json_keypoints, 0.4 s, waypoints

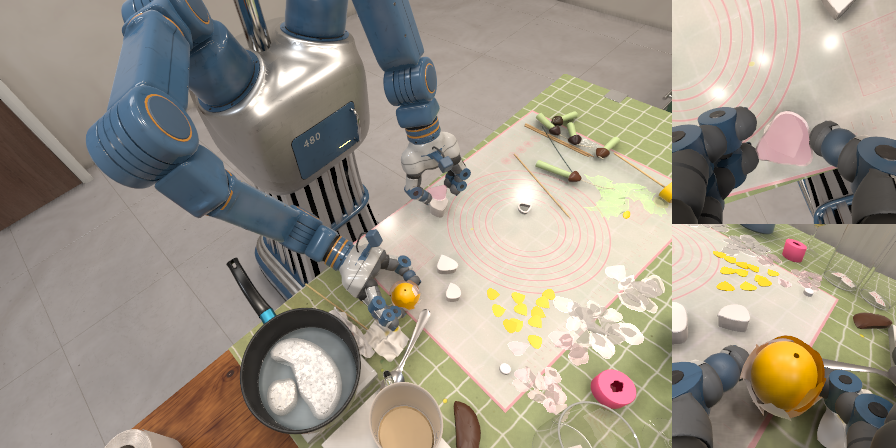R 559 -148 45, 89 32 -32, 40 -88 25, 66, tips 0 -33 115, 15 78 110, -16 32 118. L 464 50 79, 36 -2 -93, -33 -94 -11, 35, tips 0 29 116, 15 -27 117, -15 -29 117. Camera 781 -370 681, -53 29 -80, 64 75 -15
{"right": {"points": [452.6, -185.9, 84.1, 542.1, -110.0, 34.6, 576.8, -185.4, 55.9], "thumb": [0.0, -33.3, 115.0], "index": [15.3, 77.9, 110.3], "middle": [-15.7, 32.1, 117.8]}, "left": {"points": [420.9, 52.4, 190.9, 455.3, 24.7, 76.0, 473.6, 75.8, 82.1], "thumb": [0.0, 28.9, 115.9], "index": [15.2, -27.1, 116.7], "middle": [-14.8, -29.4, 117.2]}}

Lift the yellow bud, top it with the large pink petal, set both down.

{"right": {"points": [458.0, -192.6, 122.1, 541.9, -113.1, 74.4, 577.6, -171.4, 92.2], "thumb": [0.0, -29.0, 113.9], "index": [15.3, 78.2, 110.3], "middle": [-14.4, 24.5, 115.8]}, "left": {"points": [447.9, 40.4, 241.4, 468.4, 4.7, 125.8, 501.9, 42.6, 131.3], "thumb": [0.0, 26.9, 115.0], "index": [15.2, -26.5, 116.3], "middle": [-13.8, -26.4, 116.3]}}
